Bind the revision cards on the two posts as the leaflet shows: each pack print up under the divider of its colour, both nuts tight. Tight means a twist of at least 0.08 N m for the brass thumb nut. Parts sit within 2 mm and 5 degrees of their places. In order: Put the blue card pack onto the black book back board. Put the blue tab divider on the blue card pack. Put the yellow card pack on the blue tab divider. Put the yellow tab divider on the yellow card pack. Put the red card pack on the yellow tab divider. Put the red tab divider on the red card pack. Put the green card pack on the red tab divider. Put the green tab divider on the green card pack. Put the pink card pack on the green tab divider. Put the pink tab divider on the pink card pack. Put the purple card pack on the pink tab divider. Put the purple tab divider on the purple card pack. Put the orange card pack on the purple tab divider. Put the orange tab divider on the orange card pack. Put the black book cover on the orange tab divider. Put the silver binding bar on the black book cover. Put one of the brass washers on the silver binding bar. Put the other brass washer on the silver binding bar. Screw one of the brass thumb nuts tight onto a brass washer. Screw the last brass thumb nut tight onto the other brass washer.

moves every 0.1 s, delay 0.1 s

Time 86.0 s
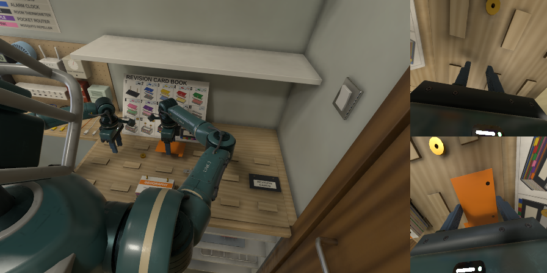C541 R471663412500600500511500599075e521605355 L413667410499600500488500401036e351609368

R500478446
R500481442
R500484440
R499489439e525492481
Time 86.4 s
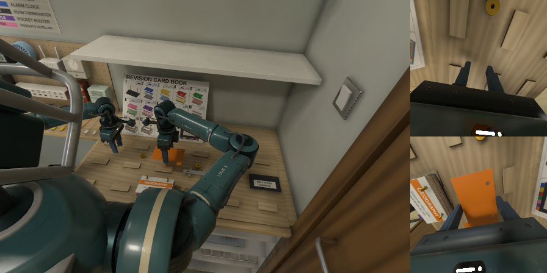C541 R472654389500600501511499599075e535602347 L413667410499600500488500401036e351609368

R500494439
R500499445
R500504454498500499500
R500509470
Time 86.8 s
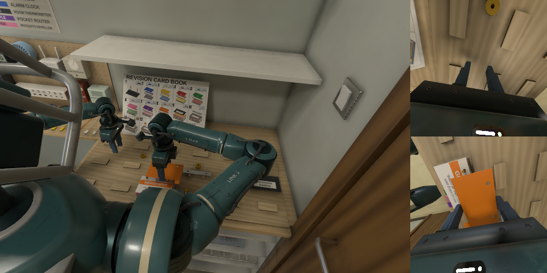C541 R472653366500600501511500599075e543601341 L413667410499600500488500401036e351609368

R500511485
R500508495
hold
hold
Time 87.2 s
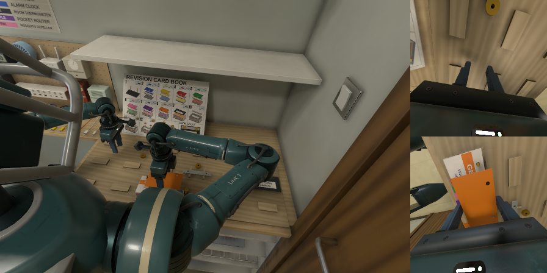C541 R472656362500600499511501599075e544602340 L413667410499600500488500401036e351609368

hold
R490501499
R481502497
R479502496
R483501497
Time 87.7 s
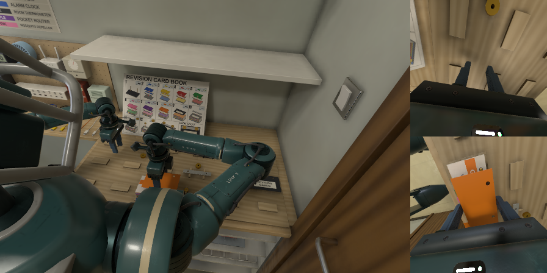C541 R467657361500600499511501599075e539603344 L413667410499600500488500401036e351609368

R490502498 L500500500
R496503500
R500506500
R500508500
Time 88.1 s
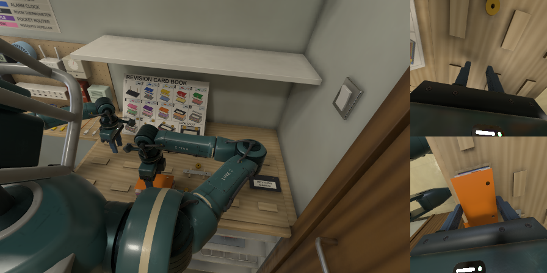C541 R464658361500600500511500599075e537604346 L413667410499600500488500401036e351609368

hold
R500502500
hold
hold
R500503500
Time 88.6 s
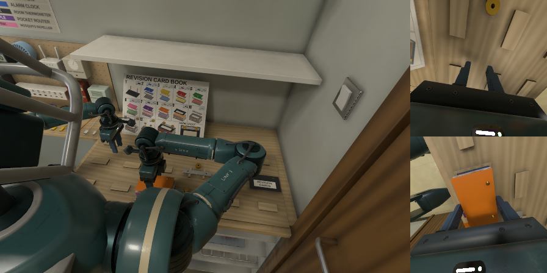C541 R464660360500600499511501599075e537605345 L413667410499600500488500401036e351609368

R500506500
R500506500
R499505500501500500510
R499503500501500500509
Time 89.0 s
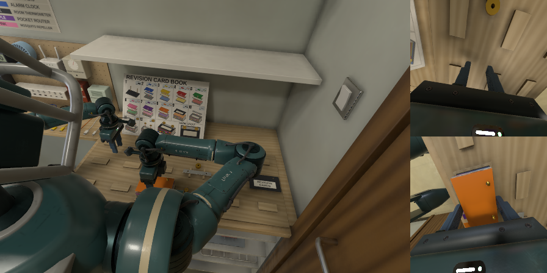C541 R464662360500600500511500599075e537606345 L413667410499600500488500401036e351609368

R500501500
hold
R501498500500500500504
R502489500
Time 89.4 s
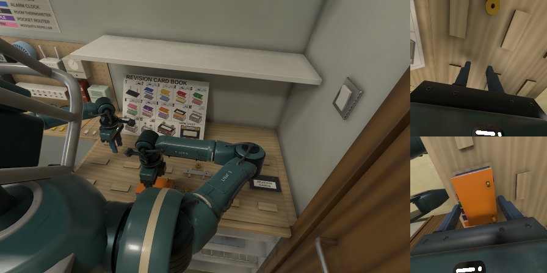C541 R464662360500600500511500599084e537606345 L413667410499600500488500401036e351609368

R507480501
R523479503
R541484505
R556492506
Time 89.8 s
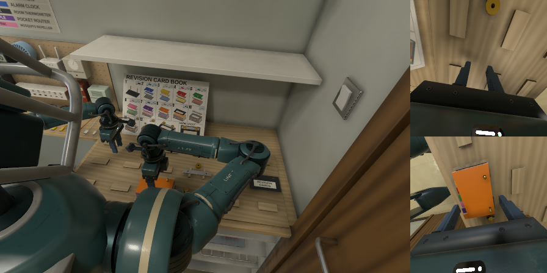C541 R470655361500600500511500599088e545602339 L413667410499600500488500401036e351609368

R563499507
R566504507
R566505507e526494452
R566507507
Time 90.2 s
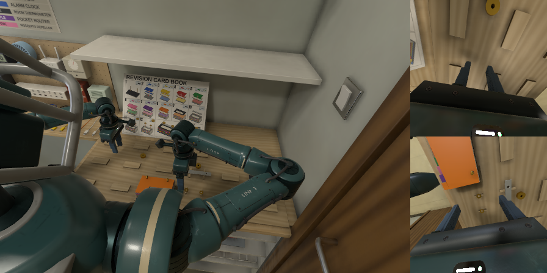C541 R497655365500600500511500599088e559600319 L413667410499600500488500401036e351609368

R565507508500500500500
R565507507
R566507507
R566507507
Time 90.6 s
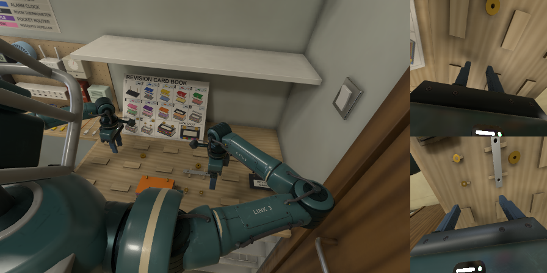C541 R524658369500600500511500599088e565599304 L413667410499600500488500401036e351609368

R566507508
R566507508
R565507507
R560507507
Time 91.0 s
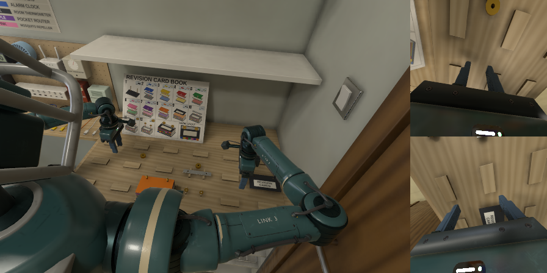C541 R552661372500600499511501599088e566600299 L413667410499600500488500401036e351609368

R553508506e499500505
R536510505e499499507
R518511504
R506508503
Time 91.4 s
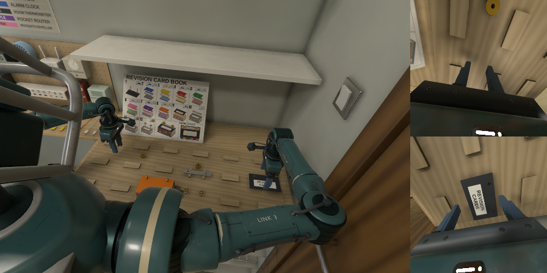C541 R572665375500600499511501599088e565600301 L413667410499600500488500401036e351609368

R502503501
R500500500
hold
R499501500
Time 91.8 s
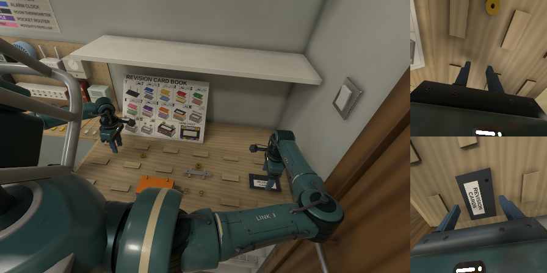C541 R573666375500600500511500599088e565600301 L413667410499600500488500401036e351609368

R500508501500501500500
R500515501
R500516500
R499512500500500500482
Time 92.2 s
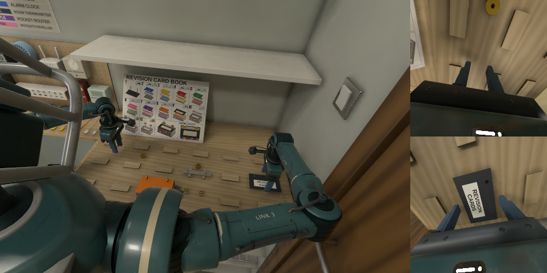C541 R573671375500600499512501599088e565601302 L413667410499600500488500401036e351609368

R499507500
hold
hold
R500499500
R499490500500500500493
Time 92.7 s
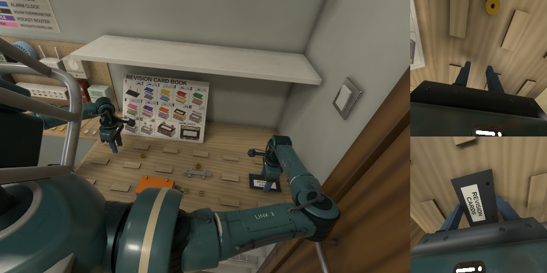C541 R572672375500600499512501599075e565602303 L413667410499600500488500401036e351609368

R495480500
R481476498
R466478496500500500504
R451483495
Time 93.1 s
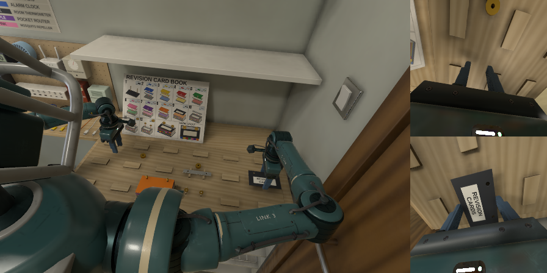C541 R567665375500600500512500599075e565600300 L413667410499600500488500401036e351609368

R442488494
R438490493
R438490493
R438491494
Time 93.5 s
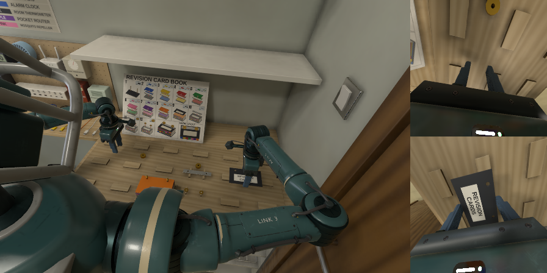C541 R543659371501600500512500599075e565599300 L413667410499600500488500401036e351609368

R437491494e496497521
R437491493
R438491493
R438492494
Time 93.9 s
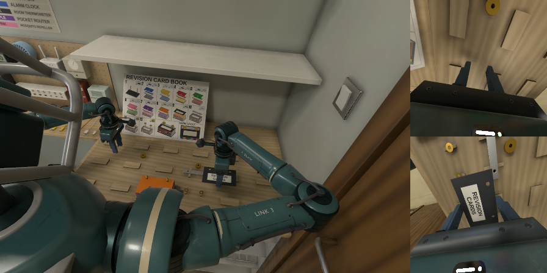C541 R517655368501600500512500599075e562599311 L413667410499600500488500401036e351609368

R437493494
R437495493
R438498493
R443501494e470501544
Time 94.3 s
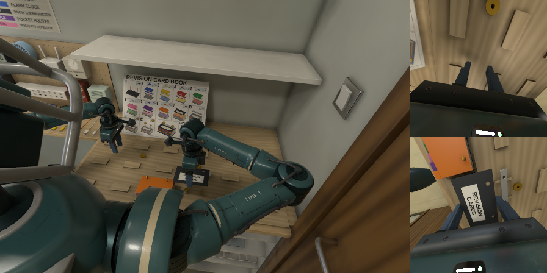C541 R490653365500600500512500599075e553600329 L413667410499600500488500401036e351609368

R451503495
R468507496
R484510498
R495508499
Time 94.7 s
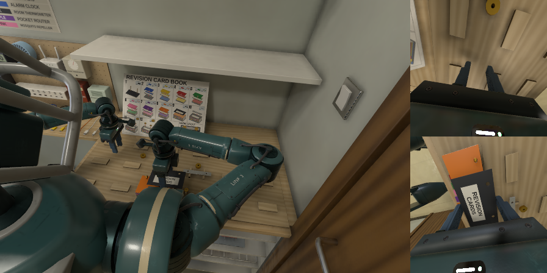C541 R473655362500600500512500599075e544602340 L413667410499600500488500401036e351609368

R499503500
hold
hold
R490500499
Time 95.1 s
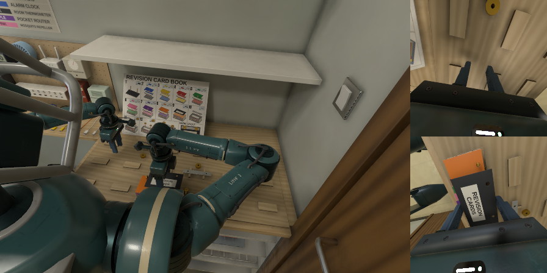C541 R472656362500600500512500599075e544602340 L413667410499600500488500401036e351609368

R481501497
R478501497500500499500
R482501497
R490502498
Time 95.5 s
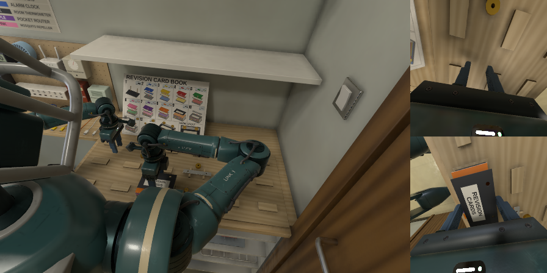C541 R464657361501600500512500599075e538603345 L413667410499600500488500401036e351609368

R497503499
R500505500
R500507500
R500506500
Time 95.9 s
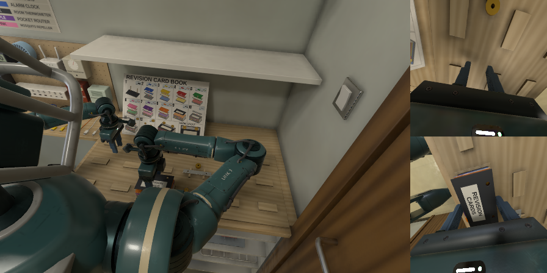C541 R464659360500600500512500599075e537604346 L413667410499600500488500401036e351609368

hold
hold
hold
R500503500
R500506500
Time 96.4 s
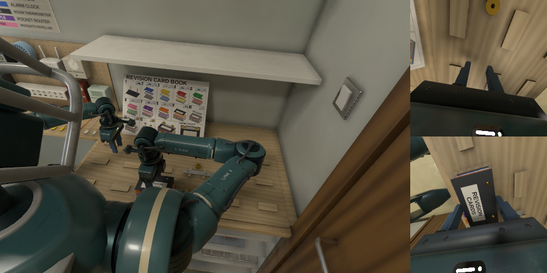C541 R463660361500600500512500599075e537605346 L413667410499600500488500401036e351609368

R500507500
R500506500500500500510
R500503500500500500509
R500501500
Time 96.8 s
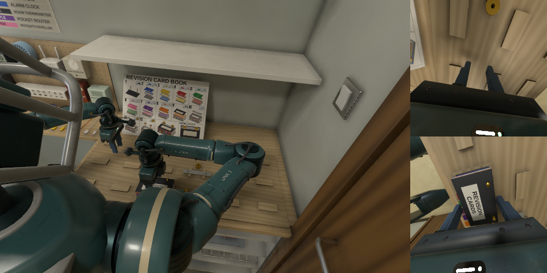C541 R464662360500600500512500599084e537606346 L413667410499600500488500401036e351609368

hold
R500498500
R502489501
R506480503
R518480511
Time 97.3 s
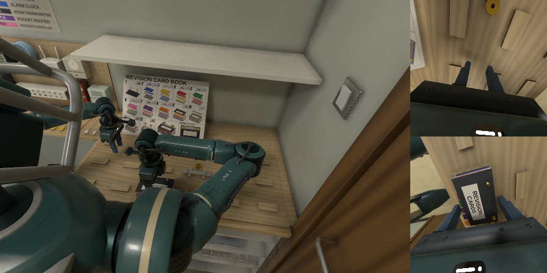C541 R464659361500600500512500599084e538604345 L413667410499600500488500401036e351609368

R531485519
R541492525
R547498528500499500460
R548505529500499500460
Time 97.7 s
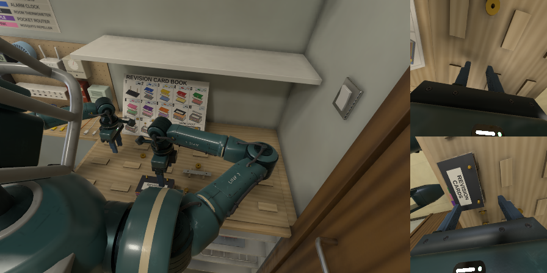C541 R478654369500600500512500599084e547601337 L413667410499600500488500401036e351609368

R547511528500500500460
R544518527500500500463
R540523524e508504488
R527522516e504503493 Le499503499
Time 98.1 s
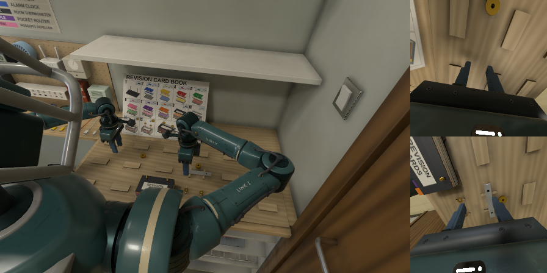C541 R497659382500600499511501599050e552603330 L413667410499600500488500401036e351609368

R514517508
R504510503
hold
R500501500
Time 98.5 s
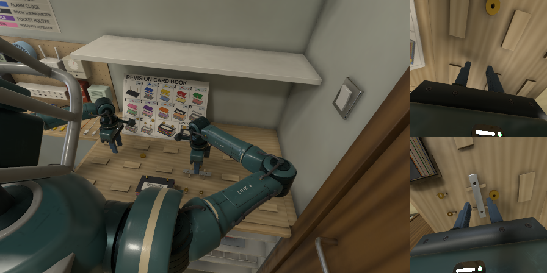C541 R502666385500600500511500599036e552604330 L413667410499600500488500401036e351610368

hold
R500501500
R500508500
R500515500
R500516500
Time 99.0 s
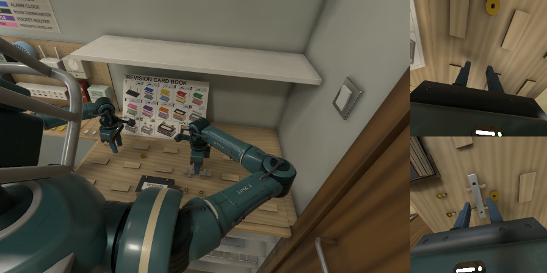C541 R502668385500600500511500599036e552605330 L413667410499600500488500401036e351610368

R499512500
R499506500
R499504500500500501477
R500504500500500501500
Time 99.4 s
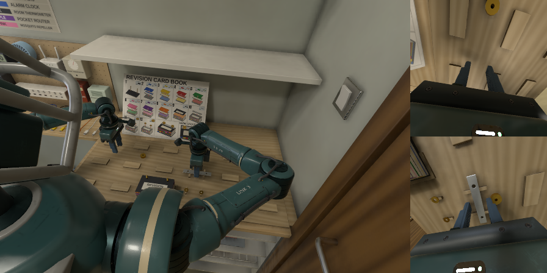C541 R502671385500600500511500599035e552606330 L413667410499600500488500401036e351610368

R500503500
hold
hold
hold
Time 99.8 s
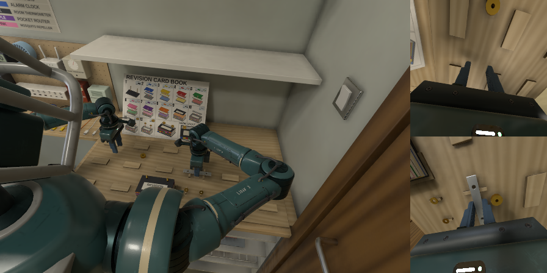C541 R502672385500600500511500599017e552607330 L413667410499600500488500401036e351610368

R500498500500500500493
R500487500500500500504
R499474500
R497461498
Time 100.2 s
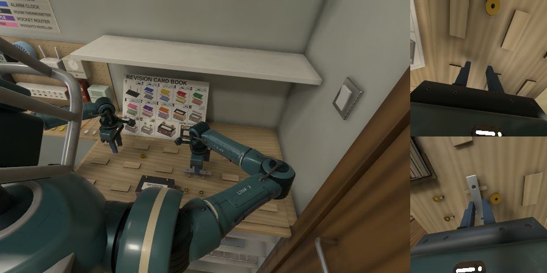C541 R502667385500600500511500599017e552605329 L413667410499600500488500401036e351610368

R493457494
R481467486
R468482477
R459493470
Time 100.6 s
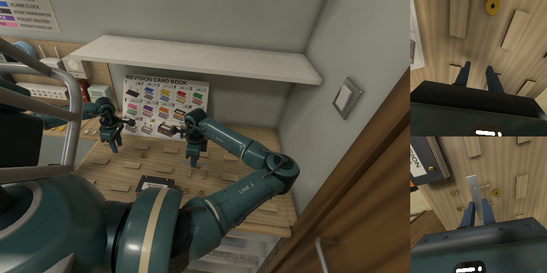C541 R495653379500600501512499599017e552600330 L413667410499600500488500401036e351610368

R456498468e489497515
R455501467499500500500
R458503470 L500500500
R471507478
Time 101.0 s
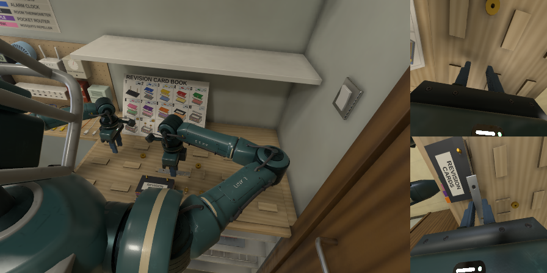C541 R477653365500600500512500599017e546600338 L413667410499600500488500401036e351610368

R484510488
R494507496
R498503499
hold
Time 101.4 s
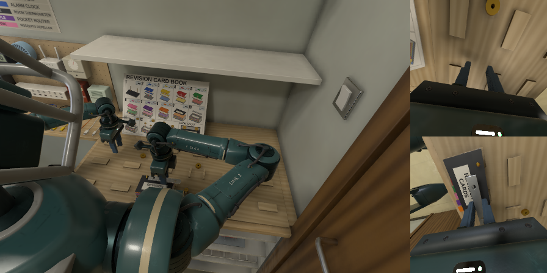C541 R472656362500600500512500599017e544602340 L413667410499600500488500401036e351610368

hold
R491501506
R483502512
R481502513
R485502510
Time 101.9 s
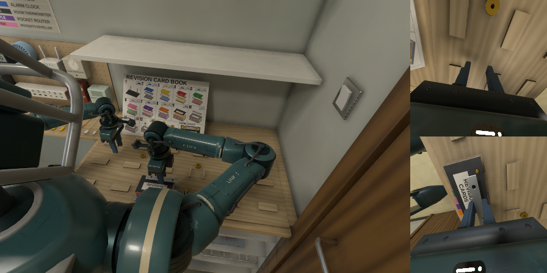C541 R468656365500600500511500599017e539602344 L413667410499600500488500401036e351610368

R491502506
R497503502
R500506500
R500507500
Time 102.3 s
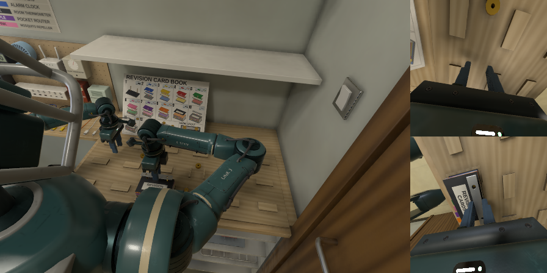C541 R465658367500600500512500599017e537603346 L413667410499600500488500401036e351610368

R500505500
R500502500
hold
hold
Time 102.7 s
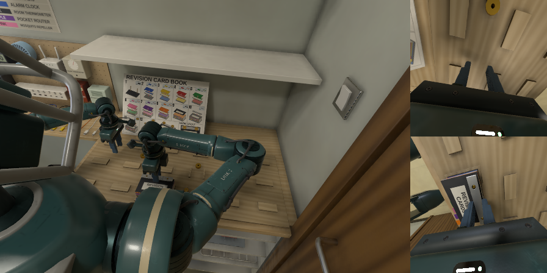C541 R465659367500600500512500599017e537604346 L413667410499600500488500401036e351610368

R500504500
R500508500500500500511
R500507500
hold
hold
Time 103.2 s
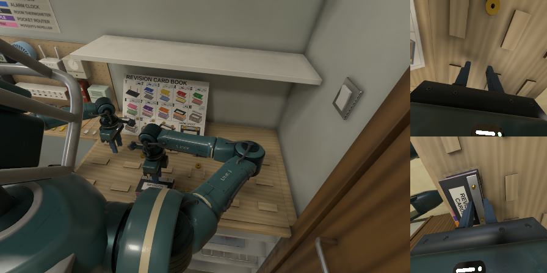C541 R465662367500600500512500599028e537605346 L413667410499600500488500401036e351610368

R500498500
R501491500
R504483500
R515481498
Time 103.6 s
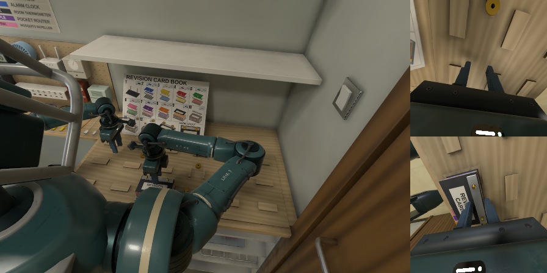C541 R465659367500600500512500599028e537603346 L413667410499600500488500401036e351610368

R527484495
R539491494
R545498493
R544504493
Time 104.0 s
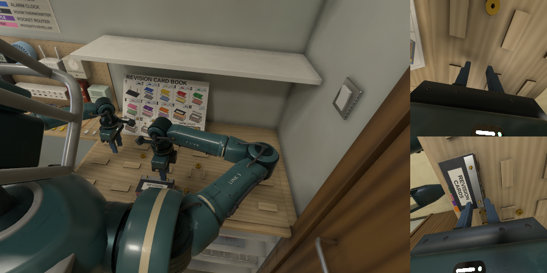C541 R478654365500600500512500599028e549601334 L413667410499600500488500401036e351610368

R538509494
R527519496
R515528498e507506487
R506526499
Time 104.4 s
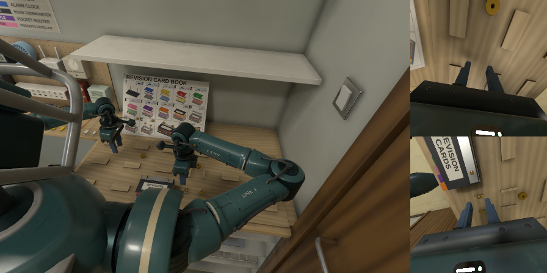C541 R492660364500600500511500599028e556603324 L413667410499600500488500401036e351610368

R502518500
R500509500
hold
hold
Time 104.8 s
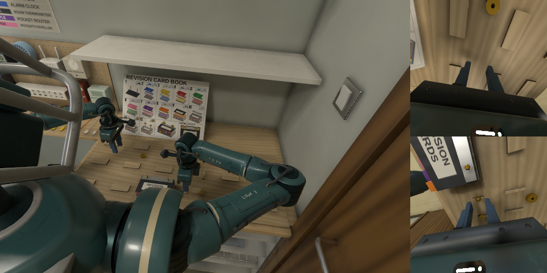C541 R492666363500600500511500599028e556604324 L413667410499600500488500401036e351610368

hold
R499508500
R499515499
R500516499
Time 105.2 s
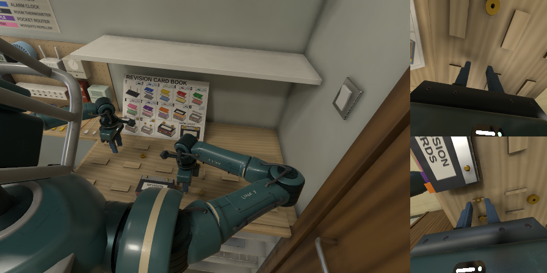C541 R492669363500600500511500599028e556606324 L413667410499600500488500401036e351610368

R500511500
R500506500
R500502500
R500501500500500500484
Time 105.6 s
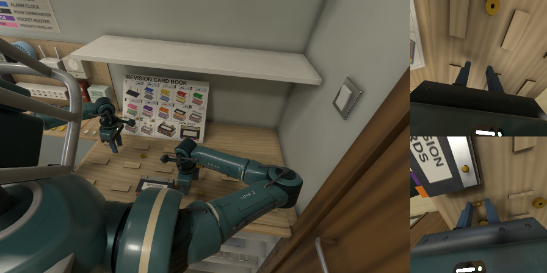C541 R492672363500600500511500599028e556607324 L413667410499600500488500401036e351610368

hold
hold
hold
R500500499
R500490499
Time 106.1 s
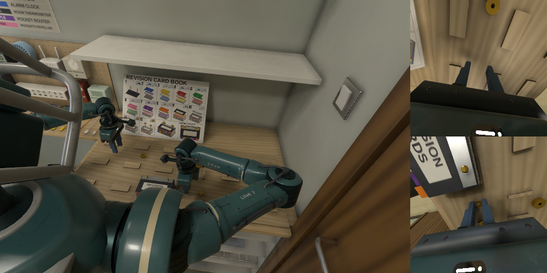C541 R492672363500600500512500599015e556607324 L413667410499600500488500401036e351610368

R499477499500500500496
R498462501
R494457501
R480465503
